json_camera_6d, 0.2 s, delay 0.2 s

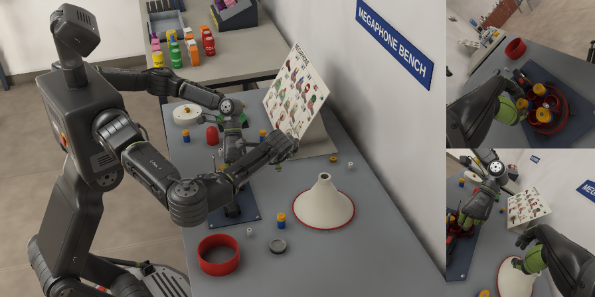R 169 41 1542, 12 66 74, 19 -75 64, 26, tips 16 26 125, 24 67 125, 6 67 126, -10 41 66, -21 39 60. L 30 85 1739, 10 81 57, 0 -58 82, 18, tips 14 -29 124, 23 -63 125, 6 -62 125, -10 -43 56, -22 -42 51. Base. Camera 1163, -8 -80 -59
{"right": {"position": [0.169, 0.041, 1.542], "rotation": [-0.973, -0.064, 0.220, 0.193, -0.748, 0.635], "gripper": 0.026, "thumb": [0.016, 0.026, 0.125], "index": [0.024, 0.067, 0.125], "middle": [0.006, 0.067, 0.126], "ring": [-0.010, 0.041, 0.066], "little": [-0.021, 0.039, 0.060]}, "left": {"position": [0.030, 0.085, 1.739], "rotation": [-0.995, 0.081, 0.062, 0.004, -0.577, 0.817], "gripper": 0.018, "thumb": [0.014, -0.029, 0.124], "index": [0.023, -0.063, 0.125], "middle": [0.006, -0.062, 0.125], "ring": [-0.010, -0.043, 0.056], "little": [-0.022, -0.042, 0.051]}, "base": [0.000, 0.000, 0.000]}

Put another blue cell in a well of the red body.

{"right": {"position": [0.169, 0.040, 1.543], "rotation": [-0.973, -0.064, 0.220, 0.193, -0.748, 0.635], "gripper": 0.026, "thumb": [0.015, 0.025, 0.125], "index": [0.024, 0.067, 0.125], "middle": [0.006, 0.067, 0.126], "ring": [-0.010, 0.040, 0.065], "little": [-0.021, 0.039, 0.060]}, "left": {"position": [0.031, 0.090, 1.743], "rotation": [-0.995, 0.081, 0.062, 0.004, -0.577, 0.816], "gripper": 0.004, "thumb": [0.015, -0.044, 0.120], "index": [0.022, -0.055, 0.123], "middle": [0.006, -0.055, 0.122], "ring": [-0.010, -0.044, 0.056], "little": [-0.021, -0.041, 0.051]}, "base": [0.000, 0.000, 0.000]}
